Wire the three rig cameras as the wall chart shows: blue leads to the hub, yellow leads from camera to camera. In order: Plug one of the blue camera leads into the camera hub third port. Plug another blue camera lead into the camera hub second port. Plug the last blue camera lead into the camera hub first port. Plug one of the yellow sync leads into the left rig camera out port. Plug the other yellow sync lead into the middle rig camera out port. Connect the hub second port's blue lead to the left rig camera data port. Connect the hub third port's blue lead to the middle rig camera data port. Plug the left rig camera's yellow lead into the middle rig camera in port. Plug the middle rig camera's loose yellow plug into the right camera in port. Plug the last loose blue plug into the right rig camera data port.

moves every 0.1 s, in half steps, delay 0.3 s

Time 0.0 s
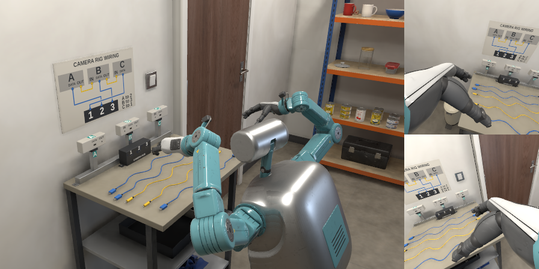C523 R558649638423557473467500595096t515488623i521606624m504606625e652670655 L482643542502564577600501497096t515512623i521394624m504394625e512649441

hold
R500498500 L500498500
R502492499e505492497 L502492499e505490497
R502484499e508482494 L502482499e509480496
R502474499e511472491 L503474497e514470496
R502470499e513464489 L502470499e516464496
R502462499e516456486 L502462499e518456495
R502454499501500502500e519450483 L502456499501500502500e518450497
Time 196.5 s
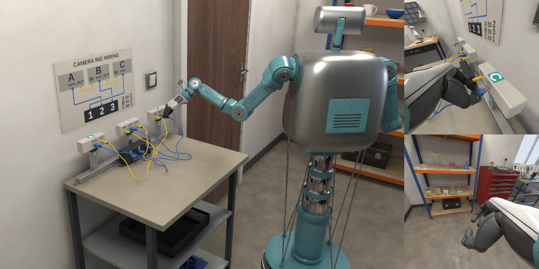C523 R731665782478582553593501537010t518530607i517565608m507544574e738670693 L458677721456586527552500585004t517467624i516441626m506455562e555660698

L492498506500498500500
L492500506498496499500
L493500504500494500500
L495500505500496500500t502482494i504520492m500500501
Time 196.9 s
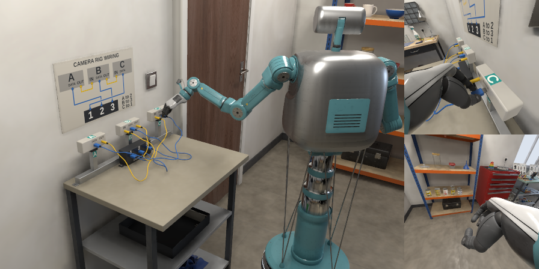C523 R731665782478582553593501537010t518530607i517565608m507544574e738670693 L457677722456586527552500585004t517467624i516441626m506455562e554659699

Lt503479492i504523490
Lt503476490i504526488
Lt504473489i502529486
Lt505471487i503532483
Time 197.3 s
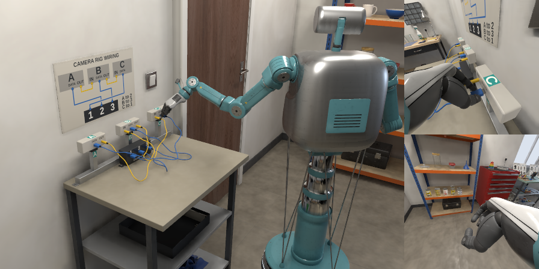C523 R731665782478582553593501537010t518530607i517565608m507544574e738670693 L456677722456586525549500587004t516467624i517441626m506455562e552657701

Lt506469486i505533482
Li506533483
Li507532483
hold
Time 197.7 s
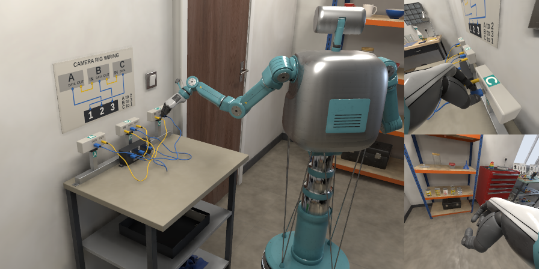C523 R731665782478582553593501537010t518530607i517565608m507544574e738670693 L456677722456586525549501587003t515466624i516441626m506455563e552657701

hold
L495502505502496499500
L492502508505490497500
L489502509505488497500
L487504511502488499500
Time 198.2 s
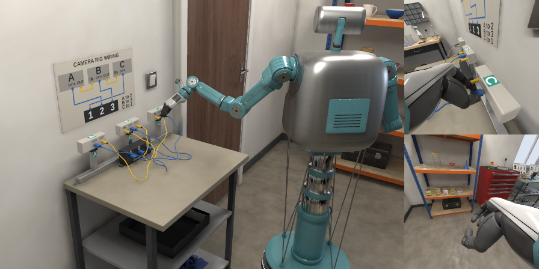C523 R731665782478582553593501537010t518530607i517565608m507544574e738670693 L456677722456586525549500587003t515466624i516441626m506455563e552657701

L487502515504484499500
L487502515505484497500t509469486
L485504510505496497500
L484504504504506499500
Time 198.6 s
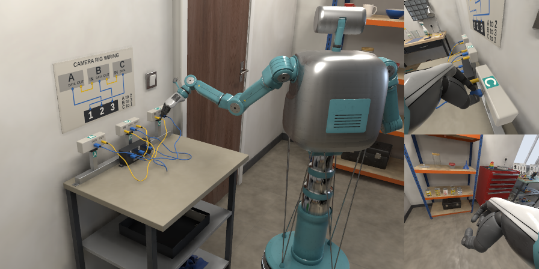C523 R731665782478582553593501537010t518530607i517565608m507544574e738670693 L455677723455586523541497591003t513466624i516441626m506455563e550654703

L488504507504500501500
L490504514502488501500t512469486
L488504513
L487504511502500501500t507470486
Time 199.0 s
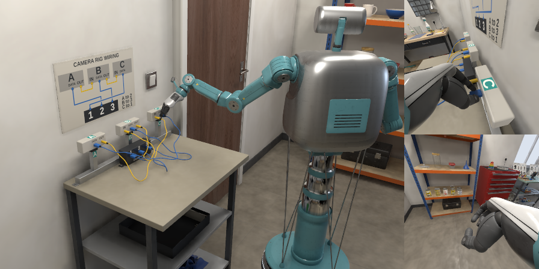C523 R732665782478582553593501537010t518530607i517565608m507544574e738670693 L454677724456587524538494592003t512466624i516441626m506455563e548651705

hold
L487504509
hold
hold
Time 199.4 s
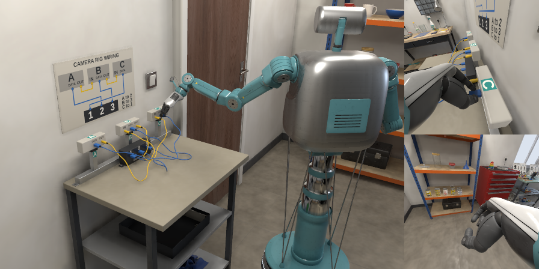C523 R732665782478582553593501537010t518530607i517565608m507544574e738670693 L453676724455587522533494594002t510464623i516440626m506455563e547649706

L495506505499508504500
L500504500497512503500
L505504497495514503500
L505504497495512503500
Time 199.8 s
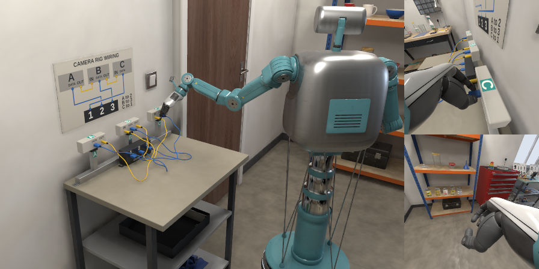C523 R732665782478582553593501537010t518530607i517565608m507544574e738670693 L453676724455587522533494594002t508464623i516440626m506455563e547649706

L505504497497508503500
Lt507473488i506530485
Lt507470486i507533483
hold
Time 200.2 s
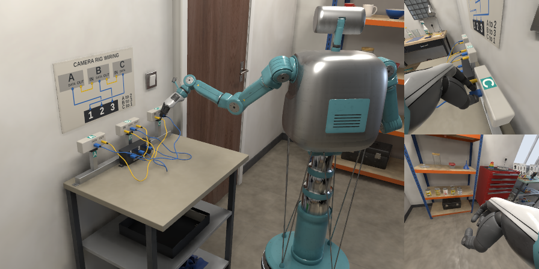C523 R731665782478582553593501537010t518530607i517565608m507544574e738670693 L454677724455586523542497591003t512465623i516441626m506455563e550653704

hold
L498502501499498498500t503484495i503518494
L495502505499496498500t501500500i500501500
L495502505t501501500i500499500
Lt501501500i500499500
Lt501502500i500499499
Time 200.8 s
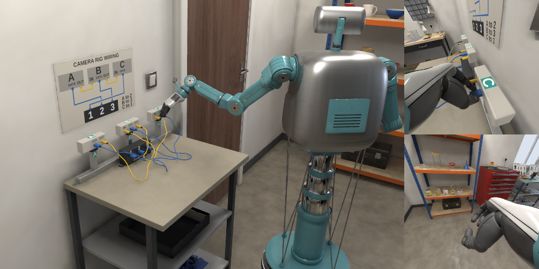C523 R731665782478582553593501537010t518530607i517565608m507544574e738670693 L454677724455586523542498591003t512466623i516440626m506455563e550653704

L500500500t500502500i499498499
L503500497t501507500i499494499m500502503
L507498496500502500500t502505501m500501503
L517482490i500497500m500501507
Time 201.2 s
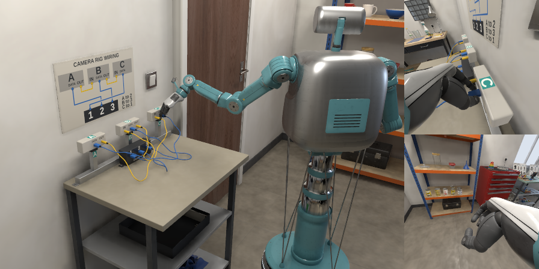C523 R731665782478582553593501537010t518530607i517565608m507544574e738670693 L453677724455587522541498591007t512468624i516438626m506455563e549652704

L527466485502504501500t502501500m500499505
L541460474501512502500m500500503
L551464467499524502500t501503500i500498500m500500502
L554470463499532502500t501508500i500493500m500500502e538546453
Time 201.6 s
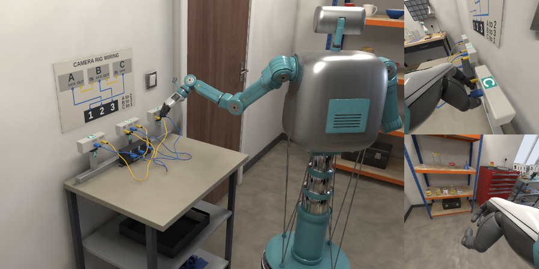C523 R731665782478582553593501537010t518530607i517565608m507544574e738670693 L455676723455586523542498591014t514474624i515432625m506456567e551654704

L554476463502536501500t500513500i500487500m500500502e536542446
L552482463502538501500t500514500i500486500m500500502e534538445
L552484465501538502500i500491500m500500503e534534447
L552484465501538502500
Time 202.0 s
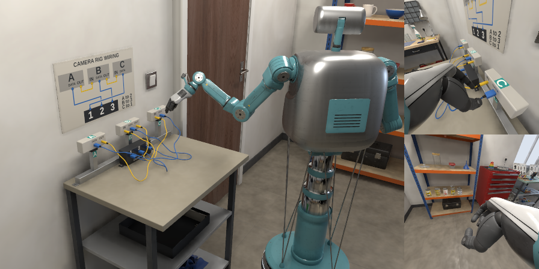C523 R731664782478582553593501537010t518530607i517565608m507544574e738670693 L465668717458586530555498584019t515477624i515429625m506456571e558662698

L552482465501538502500
L550482462502538501500
L550482464502538501500
L550480464502538501500
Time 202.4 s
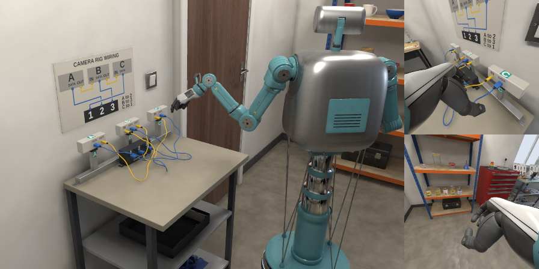C523 R731665782478582553593501537010t518530607i517565608m507544574e738670693 L476664710466584542576498566039t515490624i515416625m506456574e565669686

L551480467503538503500
L551480467503540503500
L549482468502538501500
L537484473502530501500
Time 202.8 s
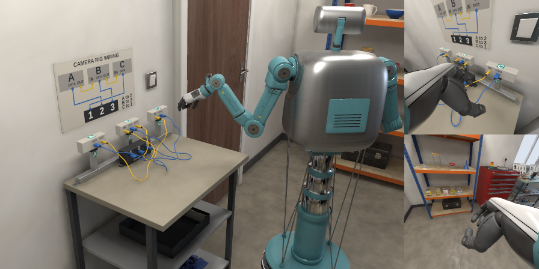C523 R731665782478582553593501537010t518530607i517565608m507544574e738670693 L487660703478583550591499542040t515491624i515416625m506456574e569672676

L524488482502520501500
L511494491
hold
hold
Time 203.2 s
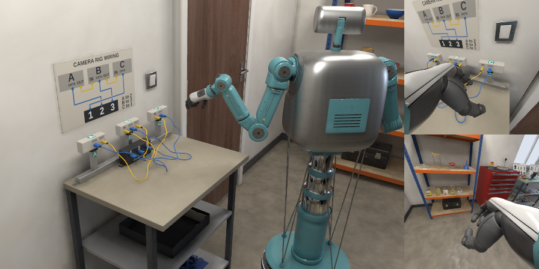C523 R731664782478582553593501537010t518530607i517565608m507544574e738670693 L497656697490582556598500518040t515491624i515416625m506456574e571673668

L499500502
hold
hold
hold
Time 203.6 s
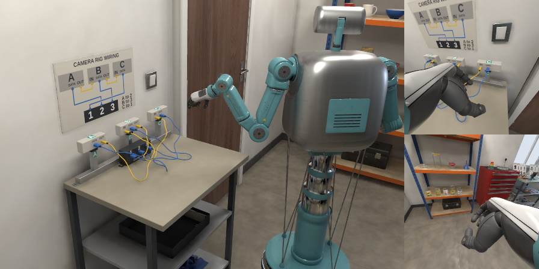C523 R731665782478582553593501537010t518530607i517565608m507544574e738670693 L499655695492582557599500514040t515491624i515416625m506456574e571673666

hold
hold
hold
hold
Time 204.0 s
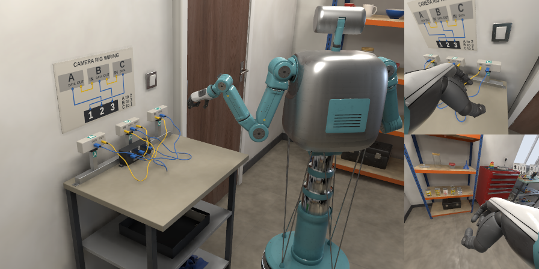C523 R731665782478582553593501537010t518530607i517565608m507544574e738670693 L499655696492582557599500514040t515491624i515416625m506456574e571673667

hold
hold
hold
hold
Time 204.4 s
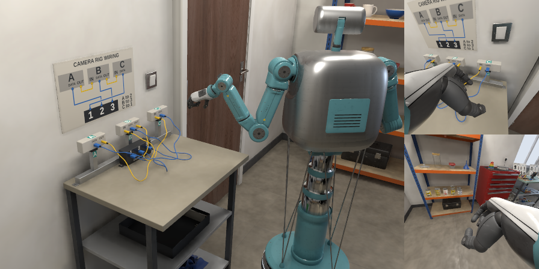C523 R731665782478582553593501537010t518530607i517565608m507544574e738670693 L499655696492582557599500514040t515491624i515416625m506456574e571673667

done
